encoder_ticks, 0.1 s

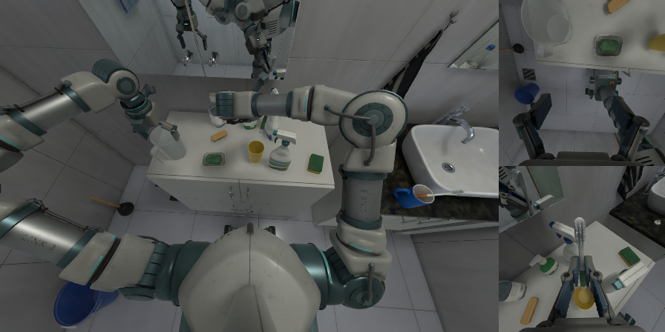R joints 135 2 -118 91 -93 95 -60, 553 -52 1169, 59 -54 -60, -68 -73 -1, 9. L joints -18 133 35 107 129 -85 36, 417 309 1160, 0 0 -100, 0 -100 0, 96. Torso joints 342. Base. Camera 80 5 1625, 45 1 -89, 2 -100 0
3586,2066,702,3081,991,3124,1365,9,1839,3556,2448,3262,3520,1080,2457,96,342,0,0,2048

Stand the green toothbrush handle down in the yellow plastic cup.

3565,2032,686,3150,953,3117,1456,0,1838,3557,2448,3261,3520,1081,2457,96,342,0,0,2048
